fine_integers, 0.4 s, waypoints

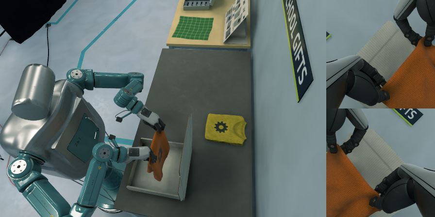R 511 -70 352, 26 8 -96, 92 27 28, 2, tips 19 36 125, 23 54 126, 4 51 126. L 511 74 352, 27 -6 -96, -93 25 -27, 4, tips 12 -35 125, 21 -54 126, 3 -53 126. Base. Camera 755 -371 1230, -23 53 -82, 97 22 -13
51099,-7002,35178,17720,23676,3364,159,1878,3574,12506,2310,5375,12644,407,5091,12592,51081,7426,35203,-17989,23377,-3202,356,1247,-3507,12489,2062,-5449,12558,312,-5277,12650,0,0,0

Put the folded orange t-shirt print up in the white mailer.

60195,-6877,26463,17044,22694,5004,0,1741,5806,11653,1988,3765,11959,457,4422,12241,60173,7699,26483,-17240,22466,-4883,0,1720,-5646,11743,1981,-4105,11990,435,-4387,12230,-6,19,0
